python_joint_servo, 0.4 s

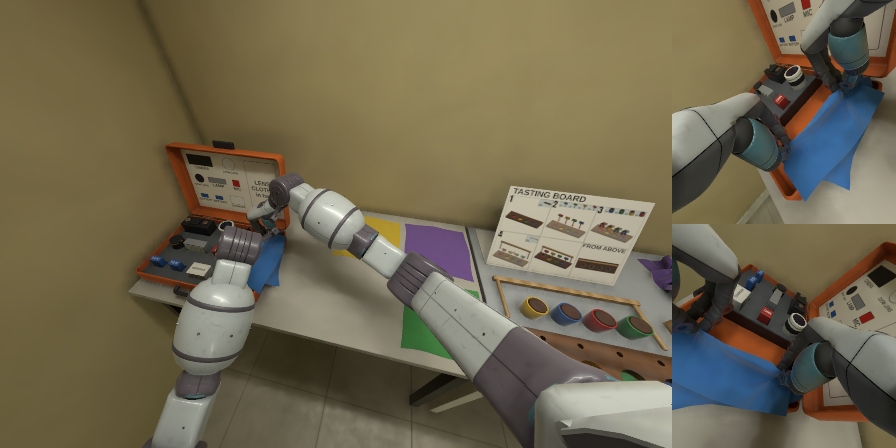R joints 61 5 -52 74 51 -68 -19, 731 200 900, 0 -2 -100, 39 92 -1, 0, tips 19 54 151, 29 69 155, 6 72 152. L joints 21 13 -13 121 -19 -109 54, 574 258 904, -1 0 -100, -65 -76 1, 0, tips 24 -55 150, 29 -73 154, 5 -65 153. Torso joints 543. Base. Head -5 45. Camera 143 -7 1524, 70 -6 -71, -9 -100 0
right.servo_j([1.071, 0.088, -0.915, 1.296, 0.892, -1.186, -0.331])
right.gripper.move(0.000)
right.move_thumb(0.019, 0.054, 0.151)
right.move_index(0.029, 0.069, 0.155)
right.move_middle(0.006, 0.072, 0.152)
left.servo_j([0.370, 0.231, -0.222, 2.120, -0.326, -1.894, 0.941])
left.gripper.move(0.000)
left.move_thumb(0.024, -0.055, 0.150)
left.move_index(0.029, -0.073, 0.154)
left.move_middle(0.005, -0.065, 0.153)
torso.move(0.543)
base.move(0.000, 0.000, 0.000)
head.move(-0.089, 0.786)

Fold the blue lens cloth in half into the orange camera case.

right.servo_j([1.076, 0.138, -0.894, 1.410, 0.907, -1.256, -0.285])
right.move_thumb(0.024, 0.074, 0.143)
right.move_index(0.029, 0.049, 0.147)
right.move_middle(0.006, 0.070, 0.151)
left.servo_j([0.407, 0.204, -0.253, 2.186, -0.365, -1.999, 0.911])
left.move_thumb(0.024, -0.071, 0.143)
left.move_index(0.029, -0.058, 0.148)
left.move_middle(0.006, -0.060, 0.150)
